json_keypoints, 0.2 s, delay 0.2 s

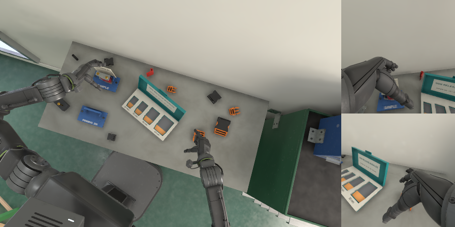R 455 -164 952, -8 54 -84, 99 14 -1, 61, tips 13 -11 103, 13 89 104, 5 36 63, -8 34 55, -18 33 50. L 460 271 1062, 29 -51 -81, -86 -50 0, 81, tips 13 10 103, 18 -89 104, 3 -90 105, -11 -90 102, -24 -88 86. Base. Camera 370 -91 1911, 14 7 -99, 56 -83 2
{"right": {"points": [465.3, -228.0, 1052.6, 415.1, -169.2, 952.3, 495.2, -158.2, 951.3], "thumb": [12.5, -10.7, 103.2], "index": [12.8, 89.1, 103.8], "middle": [5.1, 36.4, 62.6], "ring": [-8.1, 33.6, 55.4], "little": [-17.8, 33.1, 49.8]}, "left": {"points": [424.9, 331.8, 1159.3, 416.7, 245.5, 1062.3, 503.6, 296.2, 1061.9], "thumb": [12.6, 10.3, 103.3], "index": [17.7, -89.0, 104.3], "middle": [3.3, -89.5, 105.3], "ring": [-10.5, -90.1, 102.1], "little": [-23.6, -87.9, 85.7]}, "base": [0.0, 0.0, 0.000]}

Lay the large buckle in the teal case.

{"right": {"points": [552.5, -297.7, 1051.3, 498.3, -241.6, 951.5, 577.3, -224.3, 951.2], "thumb": [12.9, -10.9, 102.7], "index": [12.9, 88.7, 103.6], "ring": [-8.1, 33.6, 55.5], "little": [-17.7, 33.1, 49.9]}, "left": {"points": [425.5, 331.6, 1159.1, 417.3, 245.4, 1062.0, 504.1, 296.2, 1061.7]}}
